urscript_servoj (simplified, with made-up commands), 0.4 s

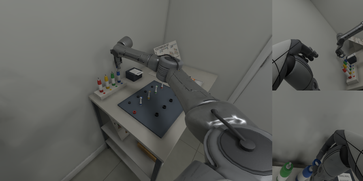R joints 76 47 -61 56 67 -59 36, 891 -349 170, 4 9 -100, 99 -12 2, 6, tips 17 35 122, 18 67 123, 7 47 74, -11 45 66. L joints 42 31 24 133 79 -93 4, 561 225 369, 42 -51 -75, -44 61 -66, 104, tips 9 10 133, 25 -112 135, 6 -113 135, -11 -113 131. Torso joints 681. Base. Head -32 37. Camera 130 -46 553, 67 -42 -61, -53 -85 0
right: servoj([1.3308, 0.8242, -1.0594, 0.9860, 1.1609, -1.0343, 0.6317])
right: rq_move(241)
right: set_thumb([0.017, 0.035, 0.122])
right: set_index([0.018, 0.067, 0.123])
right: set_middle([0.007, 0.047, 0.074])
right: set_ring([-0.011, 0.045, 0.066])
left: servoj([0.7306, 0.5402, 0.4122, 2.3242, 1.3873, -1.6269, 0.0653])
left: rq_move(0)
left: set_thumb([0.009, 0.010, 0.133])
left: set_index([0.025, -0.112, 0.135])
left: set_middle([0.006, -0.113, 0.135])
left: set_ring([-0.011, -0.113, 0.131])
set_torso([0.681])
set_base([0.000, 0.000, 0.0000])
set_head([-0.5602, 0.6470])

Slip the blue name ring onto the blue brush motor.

right: servoj([1.3160, 0.8263, -1.0473, 0.9860, 1.1720, -1.0181, 0.6287])
right: rq_move(255)
right: set_thumb([0.016, 0.038, 0.121])
right: set_index([0.019, 0.064, 0.122])
right: set_ring([-0.011, 0.044, 0.066])
set_base([0.000, 0.000, 0.0003])
set_head([-0.5591, 0.6469])
